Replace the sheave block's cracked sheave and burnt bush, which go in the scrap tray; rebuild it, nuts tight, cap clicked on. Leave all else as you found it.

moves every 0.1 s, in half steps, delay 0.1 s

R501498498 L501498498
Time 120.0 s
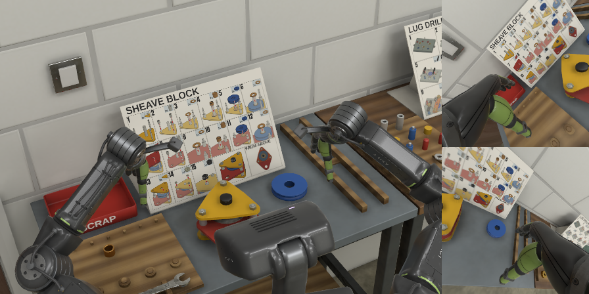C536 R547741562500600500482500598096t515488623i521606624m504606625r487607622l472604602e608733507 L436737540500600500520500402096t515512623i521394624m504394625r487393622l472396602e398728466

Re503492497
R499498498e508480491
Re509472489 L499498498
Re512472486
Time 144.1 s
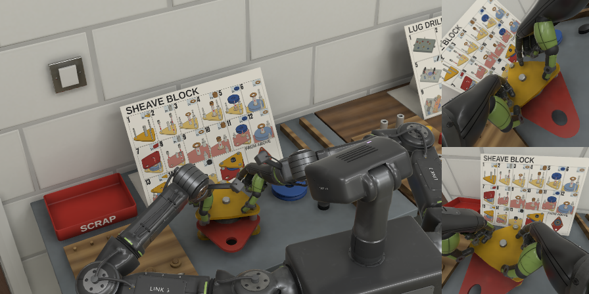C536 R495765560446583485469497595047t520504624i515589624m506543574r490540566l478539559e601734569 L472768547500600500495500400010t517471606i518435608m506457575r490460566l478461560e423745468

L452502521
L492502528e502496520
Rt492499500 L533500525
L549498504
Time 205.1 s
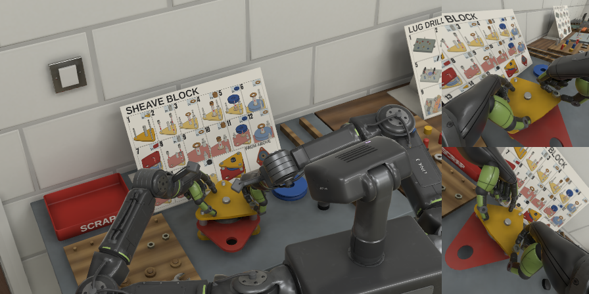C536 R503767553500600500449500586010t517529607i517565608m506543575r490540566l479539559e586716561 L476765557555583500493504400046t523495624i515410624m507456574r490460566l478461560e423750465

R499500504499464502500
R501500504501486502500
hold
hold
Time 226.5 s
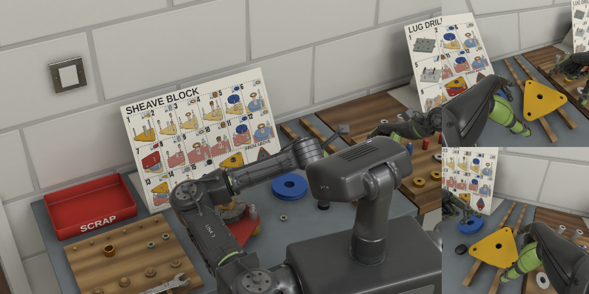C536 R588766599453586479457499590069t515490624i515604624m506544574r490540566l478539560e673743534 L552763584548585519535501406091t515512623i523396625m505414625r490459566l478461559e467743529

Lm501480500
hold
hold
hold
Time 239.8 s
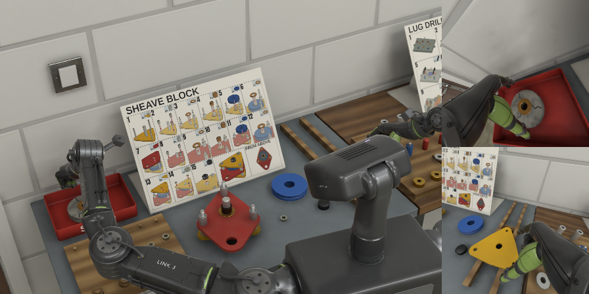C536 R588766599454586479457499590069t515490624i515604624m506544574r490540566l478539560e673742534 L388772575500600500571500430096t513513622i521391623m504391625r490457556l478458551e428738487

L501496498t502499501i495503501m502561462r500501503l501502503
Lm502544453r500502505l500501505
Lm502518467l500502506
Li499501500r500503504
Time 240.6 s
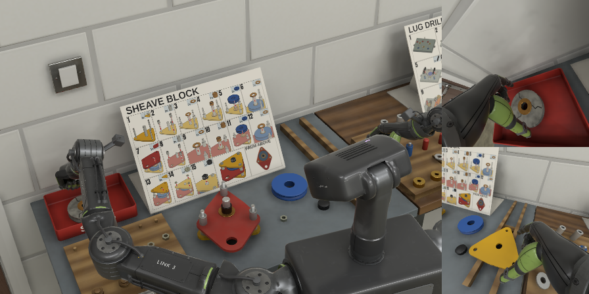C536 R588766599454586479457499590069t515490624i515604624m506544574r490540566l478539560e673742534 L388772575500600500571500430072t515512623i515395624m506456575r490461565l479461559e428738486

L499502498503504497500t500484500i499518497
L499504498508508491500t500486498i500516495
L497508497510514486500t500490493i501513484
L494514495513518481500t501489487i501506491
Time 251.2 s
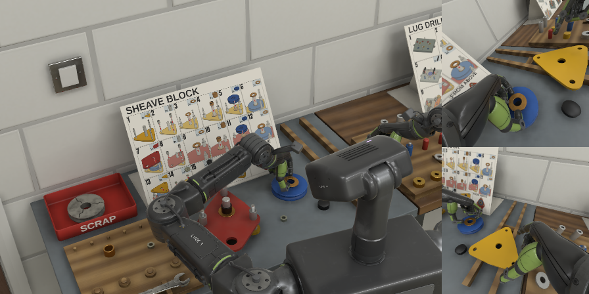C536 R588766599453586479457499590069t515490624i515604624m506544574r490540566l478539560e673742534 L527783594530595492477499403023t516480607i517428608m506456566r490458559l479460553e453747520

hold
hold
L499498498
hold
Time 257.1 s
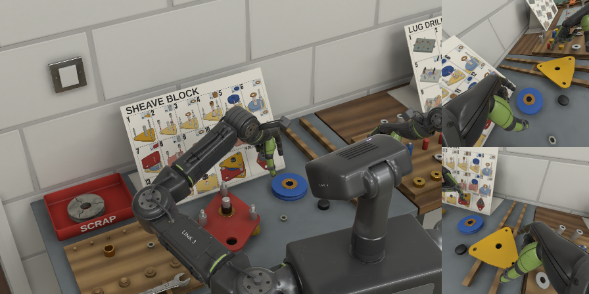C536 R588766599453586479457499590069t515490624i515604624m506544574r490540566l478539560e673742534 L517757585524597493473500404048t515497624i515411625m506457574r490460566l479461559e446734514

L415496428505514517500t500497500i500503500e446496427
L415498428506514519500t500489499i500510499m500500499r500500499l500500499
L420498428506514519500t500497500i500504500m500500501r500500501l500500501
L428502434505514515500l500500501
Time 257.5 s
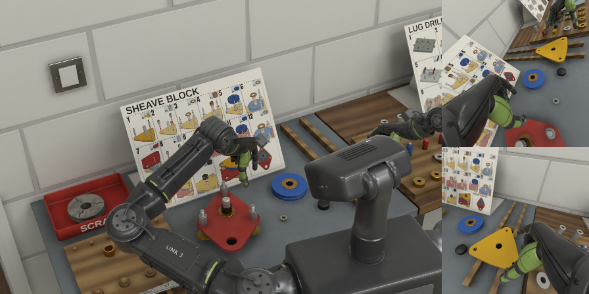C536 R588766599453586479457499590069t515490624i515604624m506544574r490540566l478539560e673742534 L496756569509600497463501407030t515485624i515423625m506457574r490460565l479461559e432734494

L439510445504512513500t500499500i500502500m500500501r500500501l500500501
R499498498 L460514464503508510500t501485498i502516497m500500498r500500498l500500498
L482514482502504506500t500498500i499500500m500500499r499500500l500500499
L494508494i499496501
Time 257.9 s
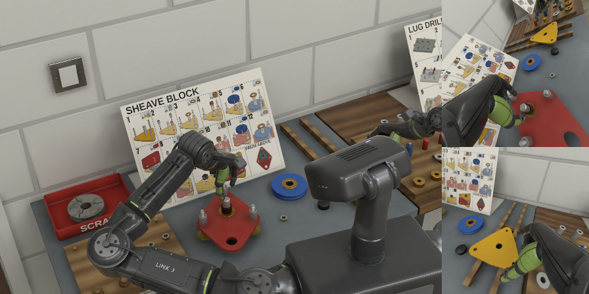C536 R588766599453586479457499590069t515490624i515604624m506544574r490540566l478539560e673742534 L485758560501600500456500410023t516481624i516429625m506457574r490460566l479461560e428737485

L499502498t499506501m500500501r500500501l500500501
hold
hold
hold
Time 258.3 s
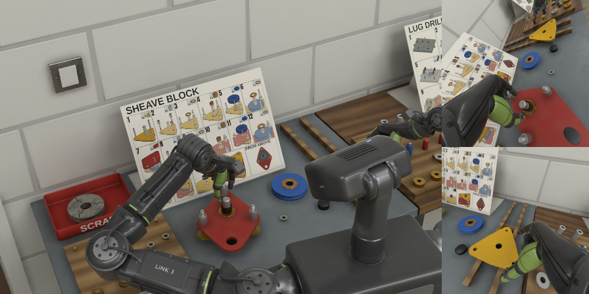C536 R588766599453586479457499590069t515490624i515604624m506544574r490540566l478539560e673742534 L484759559500600500456500410026t515482625i515425626m506457574r490460566l478461560e427737484

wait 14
L499514496
L497530497
L497542497
L499546498
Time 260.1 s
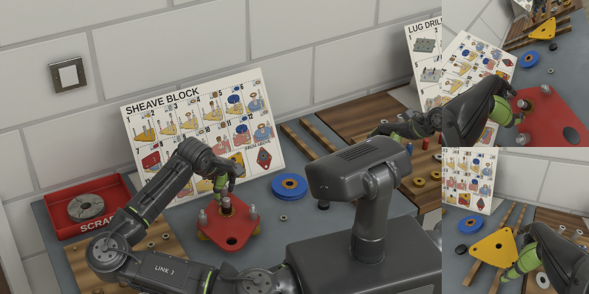C536 R588766599453586479457499590069t515490624i515604624m506544574r490540566l478539560e673742534 L484763559500600500456500410026t515482625i515425626m506457574r490460566l478461560e427739483

L499538498
L499522498
hold
L501500496
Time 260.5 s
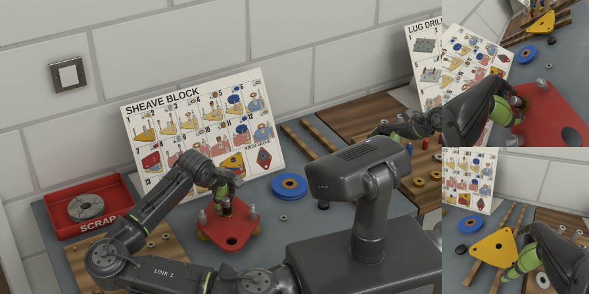C536 R588766599454586479457499590069t515490624i515604624m506544574r490540566l478539560e673742534 L484771559500600500456500410026t515482625i515425626m506457574r490460566l478461560e426742482

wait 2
L499498498
Lt500496500i500504500
Lt500494500i500506500
Lt500494500i500506500
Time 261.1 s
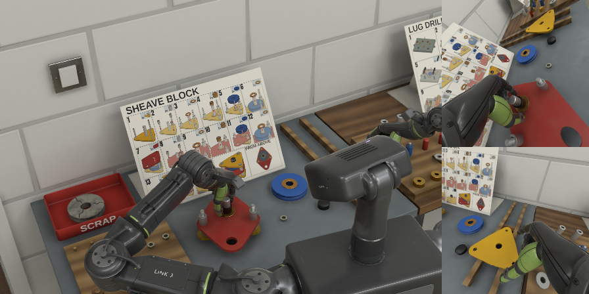C536 R588766599453586479457499590069t515490624i515604624m506544574r490540566l478539560e673742534 L484771559500600500456500410023t515480625i515427626m506457574r490460566l478461560e426742481

Lt500495500i500507500
Lt500496500i500507500
Lt500496500i500507500
Lt500495500i500502499
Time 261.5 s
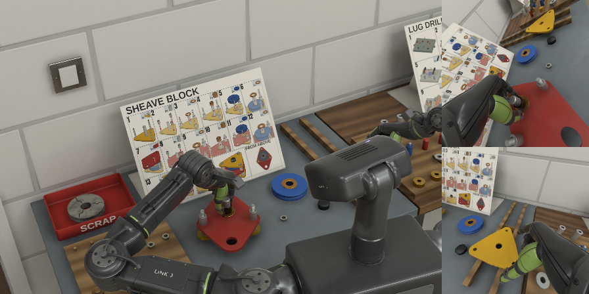C536 R588766599453586479457499590069t515490624i515604624m506544574r490540566l478539560e673742534 L484771559500600500456500410015t515475625i515433626m506457574r490460566l478461560e426742481

Lt500495500
Lt500496499i501508498
Lt501493498i502514497m500500497r500500497l500500498
Lt501490497i503518496l501500497
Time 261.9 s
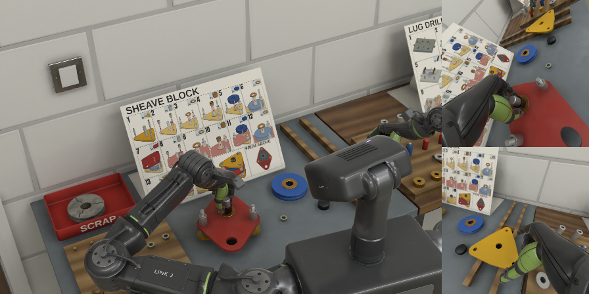C536 R588766599453586479457499590069t515490624i515604624m506544574r490540566l478539560e673742534 L484771559500600500456500410011t515472625i515434626m506457574r490460566l478461559e426742481

L499494498i502516496m500500497r500500497
L501486496t501489497m500500497r500500497l501499497
L501476496m500500497r500500497
L499468496m500500497r500500497l501500498e501484502
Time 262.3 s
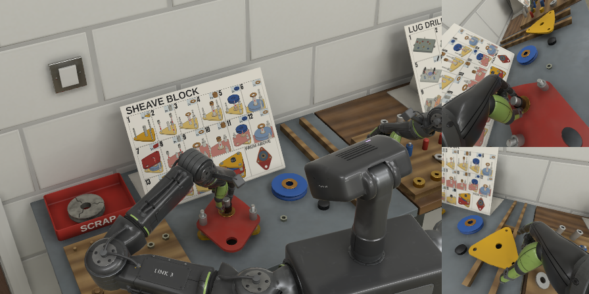C536 R588766599453586479457499590069t515490624i515604624m506544574r490540566l478539560e673742534 L484769559500600500456500410011t515472624i515435626m506456570r490460562l479460556e426742482

L499464496m500500497r500500497l500500498e501482502
L499462496e504480507
L499464496m500500497r500499497l500500498
L499462496
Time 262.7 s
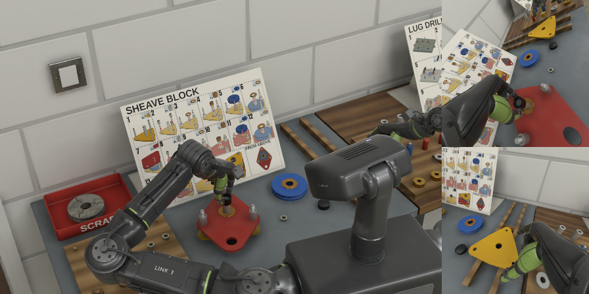C536 R588766599454586479457499590069t515490624i515604624m506544574r490540566l478539560e673742534 L484762559500600500456500410011t515472624i515435626m507456566r490460559l479460553e427738483

L483466493500494500500m500500497l500499498
L462474486500486500500m500499498r499499499
L435484478500480500500
L415492474500476500500
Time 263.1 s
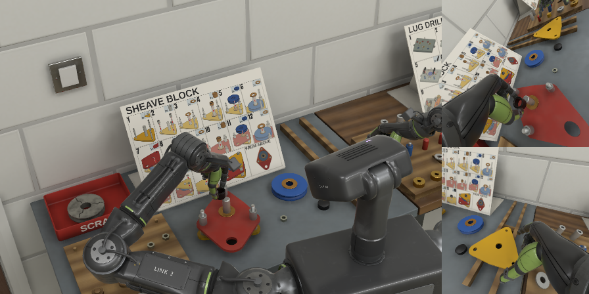C536 R588766599453586479457499590069t515490624i515604624m506544574r490540566l478539560e673742534 L479757557500600500462500407012t515473624i515436626m507456563r490458557l478459551e426736481

L402498474500472500500i502513496m500499499r500499499l500499499
L399498477500470500500
L399498483500470500500
L398496489501470502500
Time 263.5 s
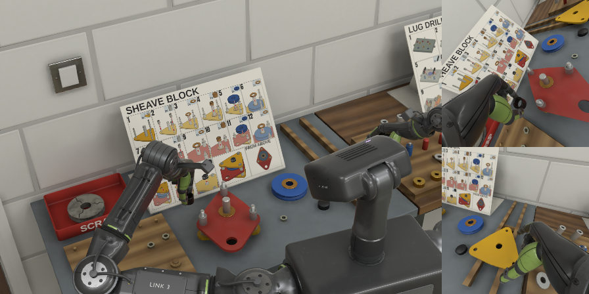C536 R588766599453586479457499590069t515490624i515604624m506544574r490540566l478539560e673742534 L455756552501600500485500401012t515473624i515436626m507455562r490458556l478458551e423738465

L399498498501470502500
L400498508500472500500
L401498520500472500500e501496502
L406498533501470502500e501492518
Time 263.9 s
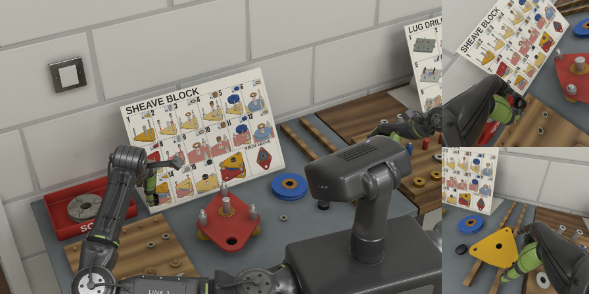C536 R588766599454586479457499590069t515490624i515604624m506544574r490540566l478539560e673742534 L433756554501600500506500400012t515473624i515436626m507455562r490458556l478458551e423739462

L412496548501470502500e503490539
L421496562501472502500
L432498573501472502500
L444500582501470502500
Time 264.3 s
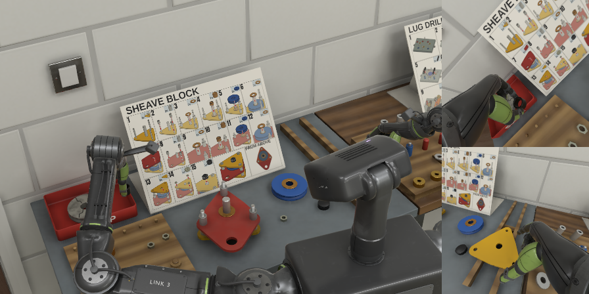C536 R588766599454586479457499590069t515490624i515604624m506544574r490540566l478539560e673742534 L416756566501600500528500404012t515473624i515436626m507455562r490458556l478458551e424737473

L455520579501470502500
L466548567501470502500
L480576544501472502500
L492588521502474501500
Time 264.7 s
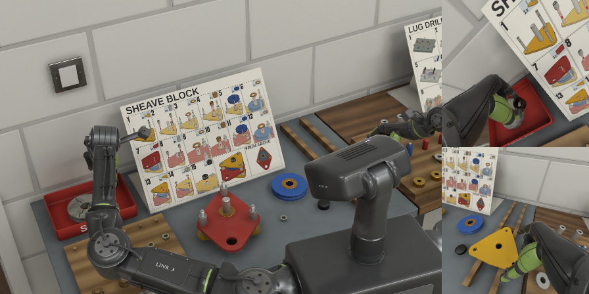C536 R588766599454586479457499590069t515490624i515604624m506544574r490540566l478539560e673742534 L408764579501600499545499411012t515473624i515436626m507455562r490458556l478458551e428737485

L500584506502482501500e497528497
L502570501e498520492
L502546499
L502526499
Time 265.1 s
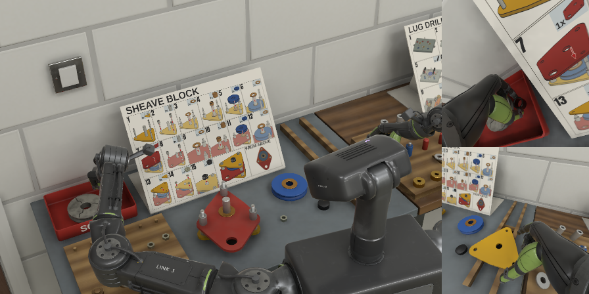C536 R588766599454586479457499590069t515490624i515604624m506544574r490540566l478539560e673742534 L407782581500600500554500416012t515473624i515436626m507455562r490458556l478458551e427744485

L501510498
L501502498
hold
hold
hold
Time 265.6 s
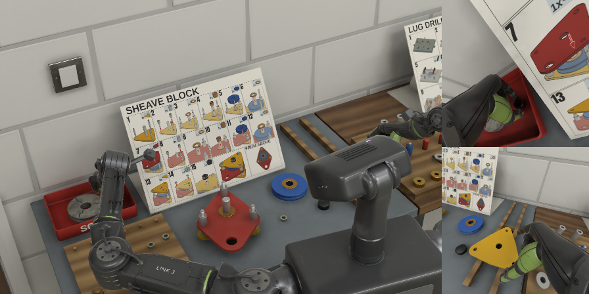C536 R588766599454586479457499590069t515490624i515604624m506544574r490540566l478539560e673742534 L407783581500600500554500416012t515473624i515437626m507455562r490458556l478458551e427744485

hold
L502498499
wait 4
Lt502488497i502512497r500499500
Lt501493498i501507498
Lt500499500i500501500r500501500
Lt500502500i500498500r500501500
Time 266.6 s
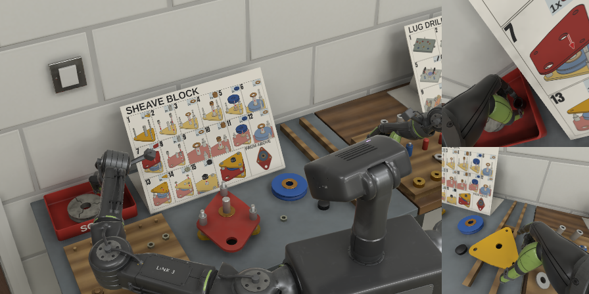C536 R588766599454586479457499590069t515490624i515604624m506544574r490540566l478539560e673742534 L407783581500600500554500416013t515474624i515436626m507455562r490457556l478458551e427744485

Lt500504500i500496500
Lt500509500i500490500m500500502r500500502l500501501
Lt500509500i500489500m500500504r500501504l501503503
Lt500504500i500493500m500501506r500503504l501502505
Li500498499m500500506r500501506
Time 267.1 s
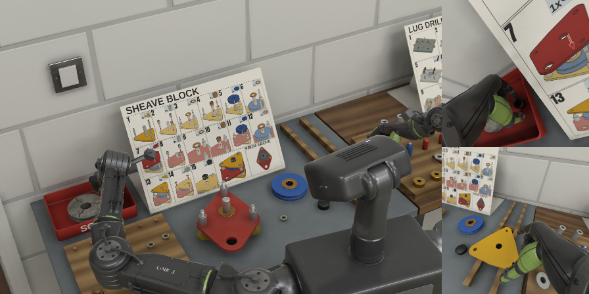C536 R588766599454586479457499590069t515490624i515604624m506544574r490540566l478539560e673742534 L407783581500600500554500416026t515481625i515427626m507455564r490458558l478460552e427744485

Lm500500506l500499504
Lm500501505l500500503
Lm500501504r500500502l500500503
Lr500500502
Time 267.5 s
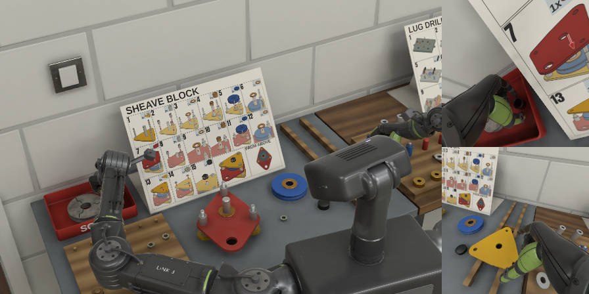C536 R588766599454586479457499590069t515490624i515604624m506544574r490540566l478539560e673742534 L407783581500600500554500416026t515482624i515425625m507456573r490459564l478460557e427744485

L501488498
L501470498r500500501l500500501
L501448491
L503430474500498500500
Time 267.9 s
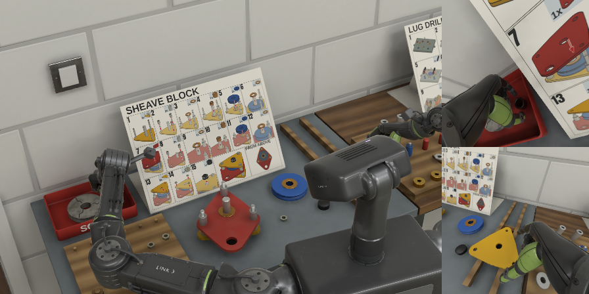C536 R588766599454586479457499590069t515490624i515604624m506544574r490540566l478539560e673742534 L407781581500600500554500416026t515482624i515425625m507456574r490459565l478461559e427743485

L504434446
L508460416
L508486395
L508496389500498500500
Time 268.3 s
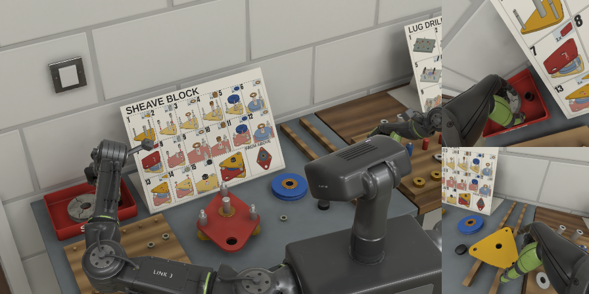C536 R588766599453586479457499590069t515490624i515604624m506544574r490540566l478539560e673742534 L408769571500600500555500417026t515482624i515425625m507456574r490460566l478461559e425740476

L508500389
L510502388498498499500
L510508396
L509520414
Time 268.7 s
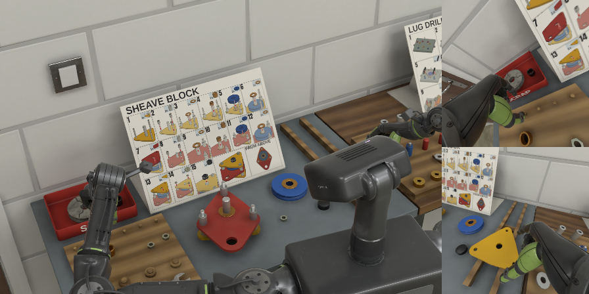C536 R588766599453586479457499590069t515490624i515604624m506544574r490540566l478539560e673742534 L410769547499600501556501417026t515482624i515425625m507456574r490460566l478461559e423742454

L505528440499500498500
L503528470
L501520489
hold
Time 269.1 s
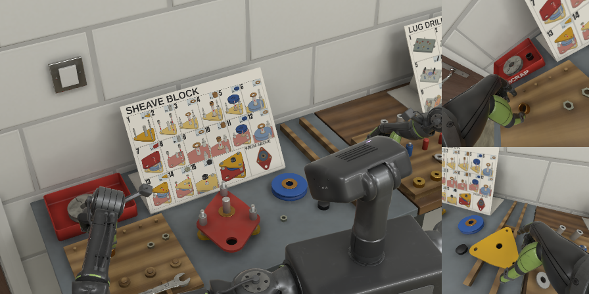C536 R588766598454586479457499590069t515490624i515604624m506544574r490540566l478539560e673742534 L411774534500600500557500418026t515482624i515425625m507456574r490460566l478461559e425742439

hold
L502498499
hold
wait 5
L500512492
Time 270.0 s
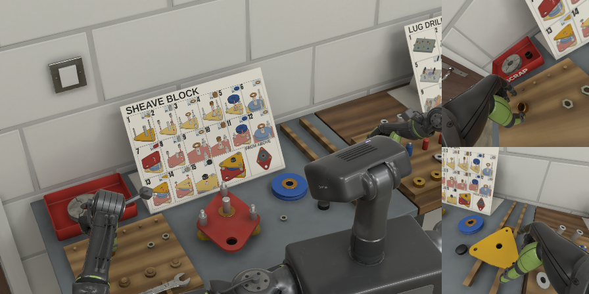C536 R588766599454586479457499590069t515490624i515604624m506544574r490540566l478539560e673742534 L411775534500600500557500418026t515482624i515425625m507456574r490460566l478461559e425742439

L498524486500498500500
L499526490
L501520496
hold
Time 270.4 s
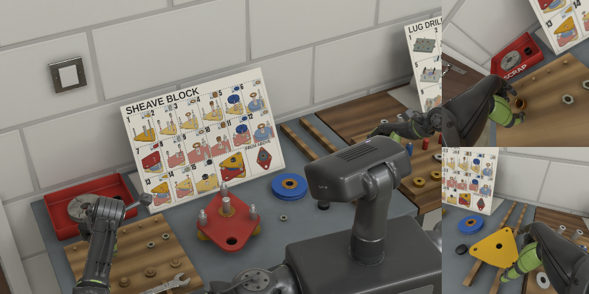C536 R588766599454586479457499590069t515490624i515604624m506544574r490540566l478539560e673742534 L411780532500600500557500418026t515482624i515425625m507456574r490460566l478461559e426742436

L502502499
hold
hold
hold
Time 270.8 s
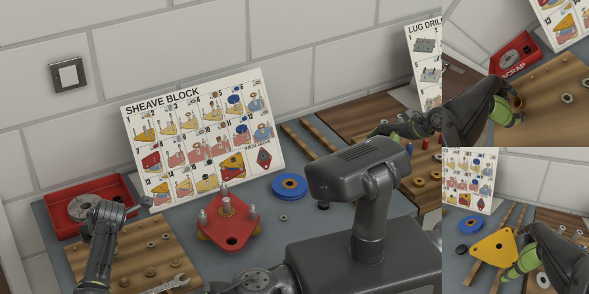C536 R588766599454586479457499590069t515490624i515604624m506544574r490540566l478539560e673742534 L411781532500600500557500418026t515482624i515425625m507456574r490460566l478461559e426742436

hold
Lt500495500i500504500
hold
Lt500495500i500504500
Lt500496500i500504500
Lt500496500i500504500
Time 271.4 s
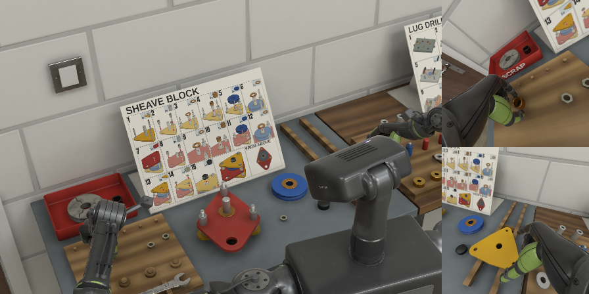C536 R588766599454586479457499590069t515490624i515604624m506544574r490540566l478539560e673742534 L411781532500600500557500418019t515476625i515429625m507456574r490460566l478461559e426742436

Lt500496500i500504500
Lt500495500i500504500
Lt500495500i500504500
Lt500498500i500499500
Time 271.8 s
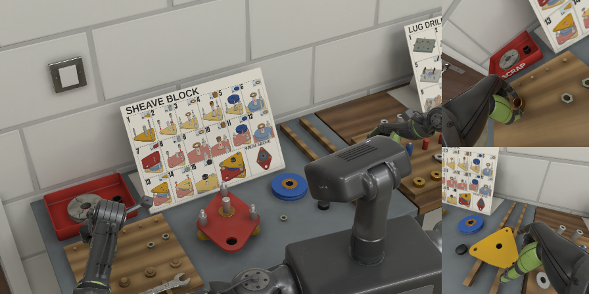C536 R588766599454586479457499590069t515490624i515604624m506544574r490540566l478539560e673742534 L411781532500600500557500418013t515472625i515433625m507456574r490460566l478461559e426742436

Lt500496499i501504499
L500500500t500492498i501509498m500500497r500500498l501500498
Lt501489497i502512497r500500497
L500496500i501511497m500500497l501500497
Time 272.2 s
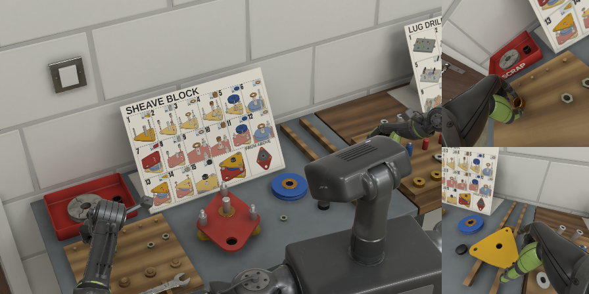C536 R588766599454586479457499590069t515490624i515604624m506544574r490540566l478539560e673742534 L411781532500600500557500418012t515471625i515433625m507456572r490460565l479461558e426742436

L499488498t501488497i502511497m500500497r500500497
L500470500i501511497m500500497r500500497l501500498
L502448499m500500497l500500498
L507424502m500500497r500500497l500500498
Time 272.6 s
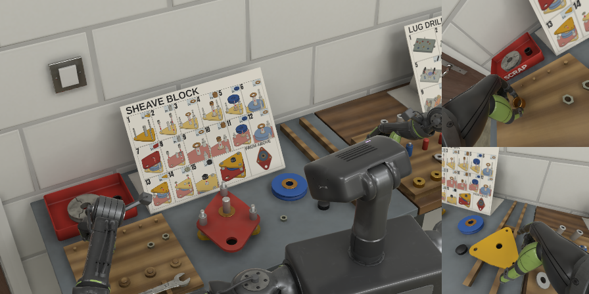C536 R588766599454586479457499590069t515490624i515604624m506544574r490540566l478539560e673742534 L411777532500600500557500418011t515471625i516434625m507456569r490460561l479461556e426742436

L514404504
L535410512498502501500m500500497r500499497l500499498
L566436524
L590464533m500500497l500499498e494486554
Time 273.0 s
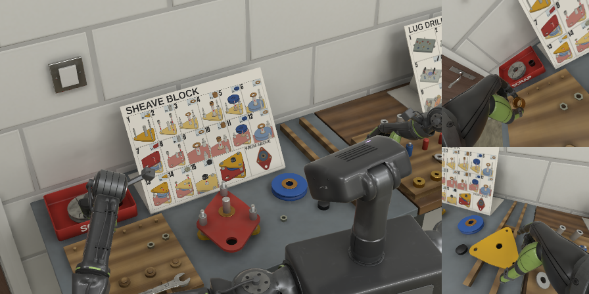C536 R588766599454586479457499590069t515490624i515604624m506544574r490540566l478539560e673742534 L416759534500600500557500418011t515471625i515434625m507456565r491459558l479460553e424741443

L599486537m500499498r499499499e496480554
L601496536e496484562
L603498535500500500500r499499499l500499499
L603498537
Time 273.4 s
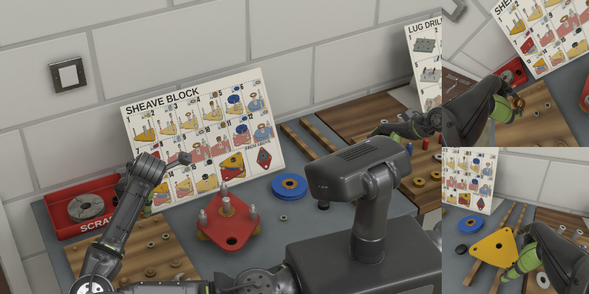C536 R588766599454586479457499590069t515490624i515604624m506544574r490540566l478539560e673742534 L440756543500600500557500418012t515471625i515434625m507455563r490458557l478459552e423738459

L603498537
L603500535
L603500535500502500500e522476594
L601498536
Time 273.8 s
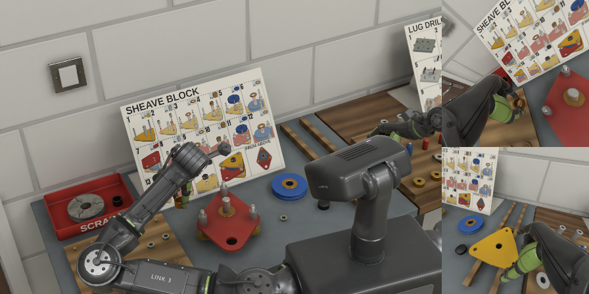C536 R588766599454586479457499590069t515490624i515604624m506544574r490540566l478539560e673742534 L459756550500600500557500418012t515471625i515434625m507455563r490458556l478458551e425735474

L601496536
L589500531e539468578
L570504523e532460551
L544504514e524468530
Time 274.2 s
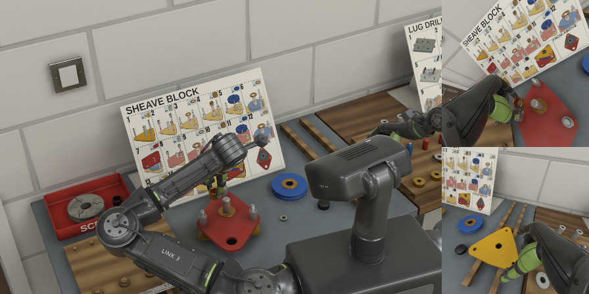C536 R588766599454586479457499590069t515490624i515604624m506544574r490540566l478539560e673742534 L481757558500600500556500417012t515471625i515434625m507455563r490458556l478458551e434727495

L523506506e512480513
L508506500e505490503
L501502498
hold
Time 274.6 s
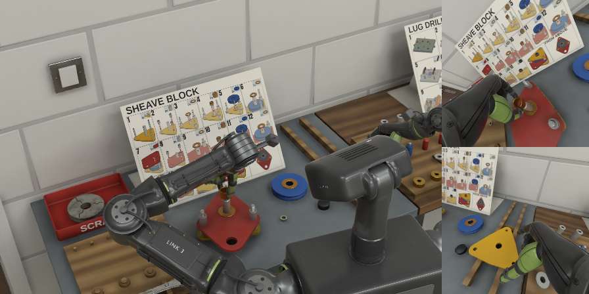C536 R588766599453586479457499590069t515490624i515604624m506544574r490540566l478539560e673742534 L484758559500600500556500417012t515471625i515434625m507455563r490458556l478458551e436724497

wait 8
L497498497
hold
hold
L499498498
